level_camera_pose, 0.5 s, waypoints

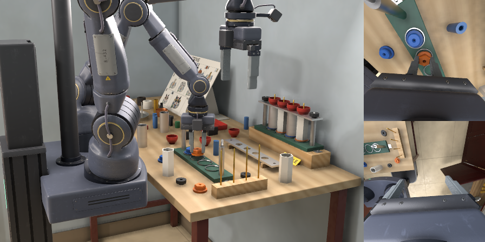R 130 182 1050, 0 100 0, 40 0 -92, 110. L 54 500 1493, 0 100 0, 100 0 -10, 28. Base. Camera 549, 0 26 97, 100 0 0
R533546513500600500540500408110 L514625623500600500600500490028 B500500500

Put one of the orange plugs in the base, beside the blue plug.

R532546513500600500540500408110 L513626623500600500599500490000
